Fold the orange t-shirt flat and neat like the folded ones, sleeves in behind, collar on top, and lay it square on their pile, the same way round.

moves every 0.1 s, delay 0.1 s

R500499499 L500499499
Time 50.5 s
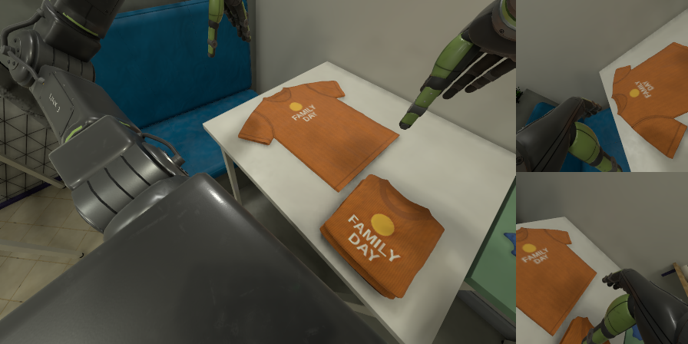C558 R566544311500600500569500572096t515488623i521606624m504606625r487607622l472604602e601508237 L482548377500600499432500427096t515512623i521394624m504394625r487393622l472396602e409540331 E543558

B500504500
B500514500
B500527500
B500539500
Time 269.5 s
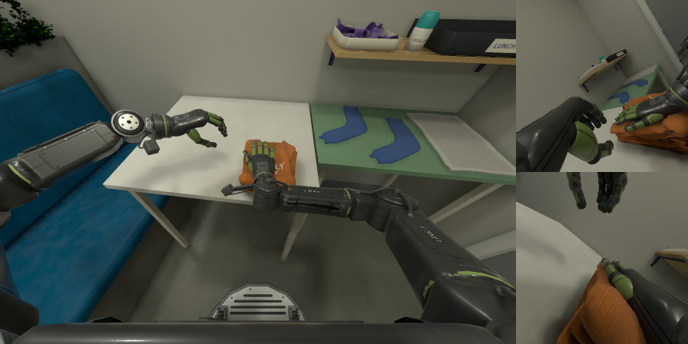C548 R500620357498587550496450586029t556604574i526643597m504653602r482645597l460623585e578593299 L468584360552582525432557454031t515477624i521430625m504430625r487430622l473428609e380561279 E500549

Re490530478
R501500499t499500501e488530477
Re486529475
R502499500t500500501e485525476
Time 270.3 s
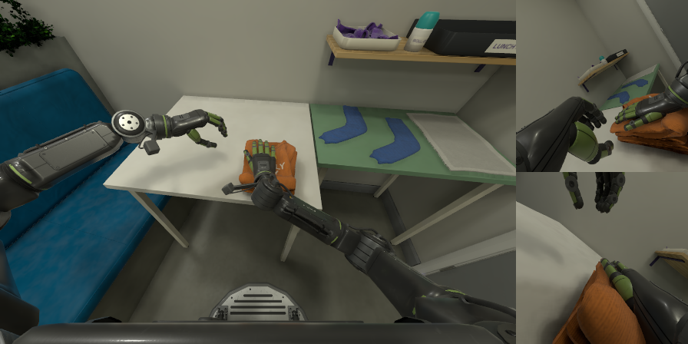C548 R500618357498587550496450587030t557603575i526643597m504653602r482645597l460623585e569613283 L468585360552582525432557454031t515477624i521430625m504430625r487430622l473428609e380561279 E500549

R501479499
R501477499
R506478499501498500500t496501500
R511481498501496501500t495502500
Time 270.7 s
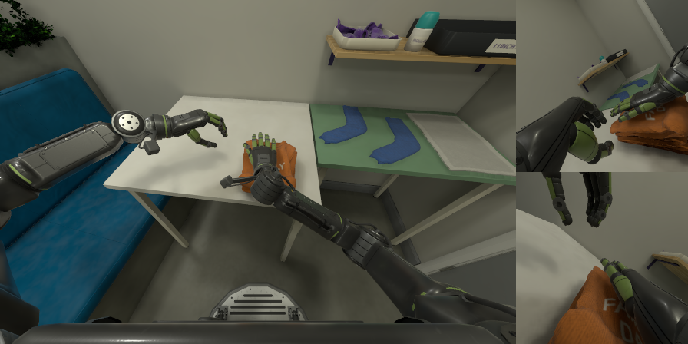C548 R500610357498587550496450587030t557603574i526643597m504653602r482645597l460623585e568611286 L468584360552582525432557454031t515477624i521430625m504430625r487430622l473428609e380561279 E500549

R515482498501495501500t495502500
R518482498501495501500t501500500e522491503
R520483498501494501500t502499500
R522484498501493501500t501500500
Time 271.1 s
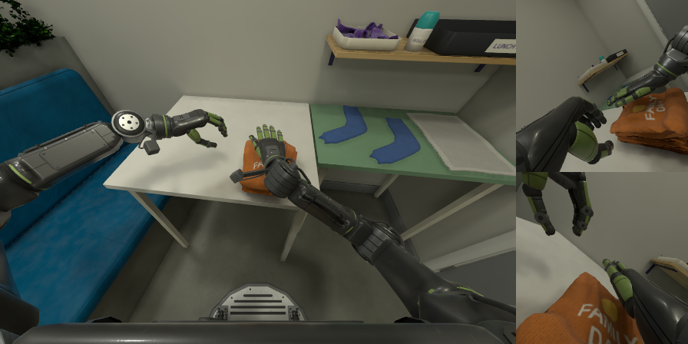C548 R506602356494586551491449585028t553605575i526643597m504653602r482645597l460623585e575608287 L468584360552582525432557454031t515477624i521430625m504430625r487430622l473428609e380561279 E500549

R524486497501492501500t501499500
R526487497501492501500t501500500
R529487496501491501500t498501500
R530487496501490501500t494502500
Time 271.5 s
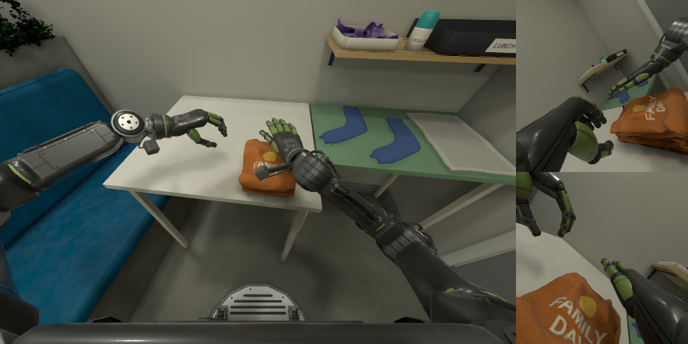C548 R516596356487585551482448583030t557603574i526643597m504653602r482645597l460623585e589604284 L468584360552582525432557454031t515477624i521430625m504430625r487430622l473428609e380561279 E500549

R532488496501490502500t496501500
R533489496501490502500t499500500e543475477
R534490496501489502500t504499500
R534490496501488502500
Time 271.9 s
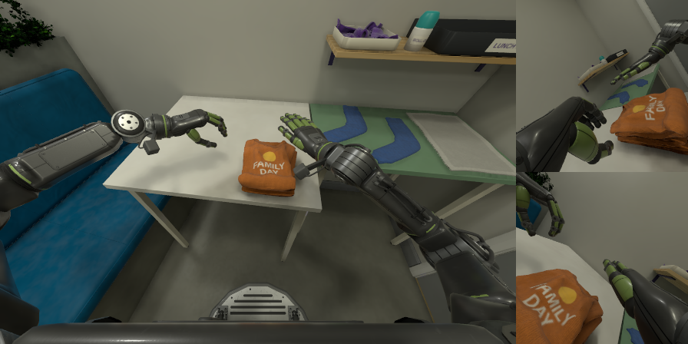C548 R529591354477584549470446579028t552605574i526643597m504653602r482645597l460623585e607595276 L468584360552582525432557454031t515477624i521430625m504430625r487430622l473428609e380561279 E500549

R534492496501489502500
R534493496501489502500
R532495497500489502500
R531495497500490502500
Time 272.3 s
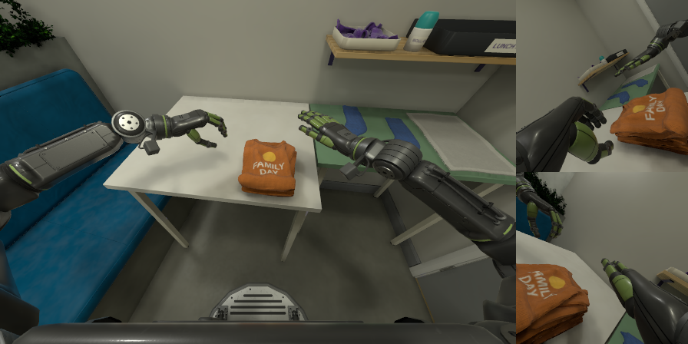C548 R544588353467583545458444572029t556604574i526643597m504653602r482645597l460623585e624580263 L468585360552582525432557454031t515477624i521430625m504430625r487430622l473428609e380561279 E500549

R530496498500490502500e512481482
R529497498500491502500e505496486
R518499497501493501500e502500491
R506499498
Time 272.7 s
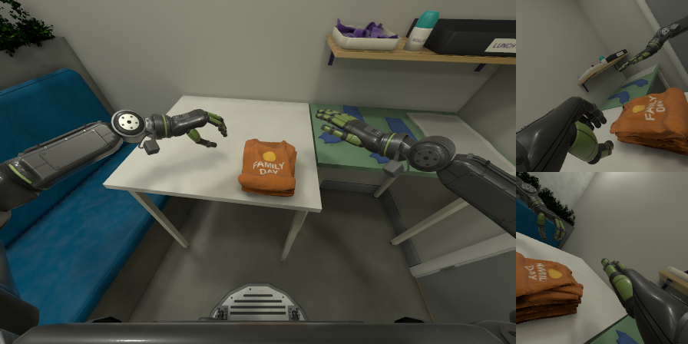C548 R557587352459582540450443565029t556604574i526643597m504653602r482645597l460623585e629571255 L468584360552582525432557454031t515477624i521430625m504430625r487430622l473428609e380561279 E500549

hold
hold
R499498498
hold
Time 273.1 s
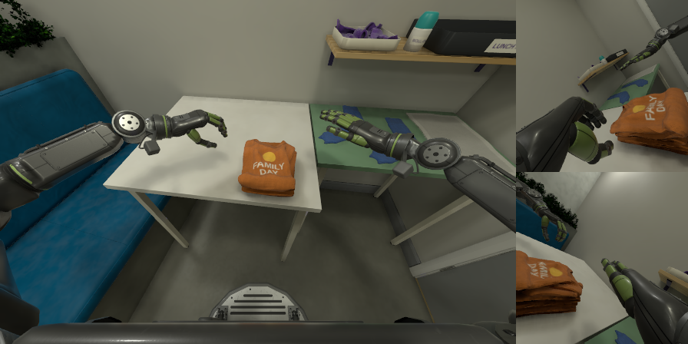C548 R559587352457582539448442563029t556604574i526643597m504653602r482645597l460623585e630571254 L468585360552582525432557454031t515477624i521430625m504430625r487430622l473428609e380562279 E500549

L499498499t500509500i500491500m500491500r500491500l500491500
L497497498t500521500i500479500m500482501r500482501l500482500
L495496498500499500500t500531500i500469500m500473501r500470500l499475496
L493496498t500528499m500476501l500480494
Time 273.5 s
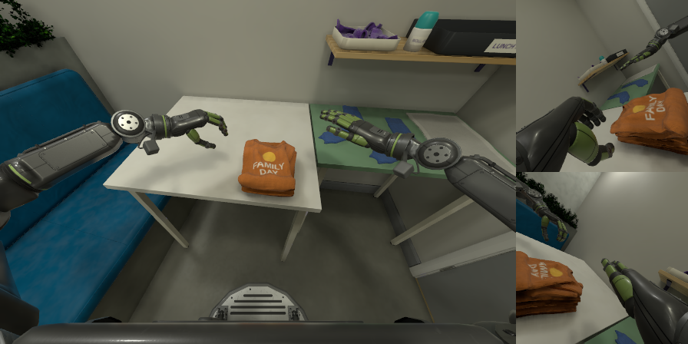C548 R559587352457582539448442563029t556604574i526643597m504653602r482645597l460623585e630571254 L467584360552582525432557454048t515485624i521421625m504422625r487421622l472418610e380561279 E500549

L493496498500499500500m500481499r500485499l500486493
L492496498500498500500i500494499r500492499
L491495498m500495499r500495500
L491495498500498500500
